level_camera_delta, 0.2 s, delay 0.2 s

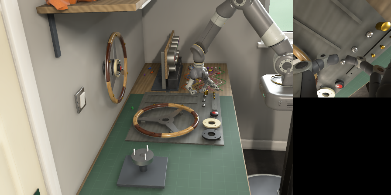R 271 801 1720, -2 100 0, 92 2 38, 15, tips 0 -20 158, 30 124 157, 0 18 160, -30 125 157. Base. Camera 879, -2 43 90, 100 6 0

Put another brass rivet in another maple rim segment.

R597517522499515498501t500500500i500500500m500500500r500500500
